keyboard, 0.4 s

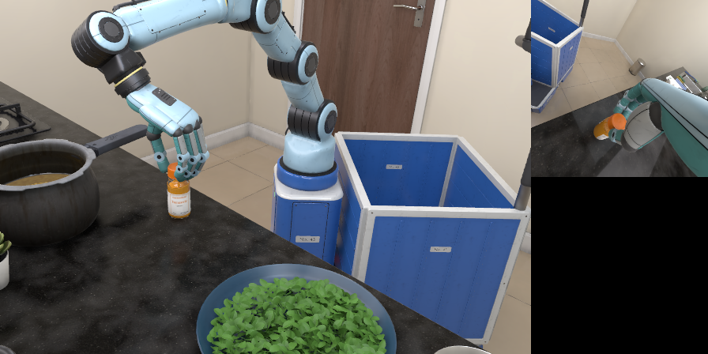R -146 435 870, 0 100 0, 98 0 -20, 29, tips 17 32 147, 25 79 149, 4 78 149, -15 73 145, -33 76 130. Camera 541, 2 46 89, 100 -4 0

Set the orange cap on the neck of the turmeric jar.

> d1 f1 e35 x14
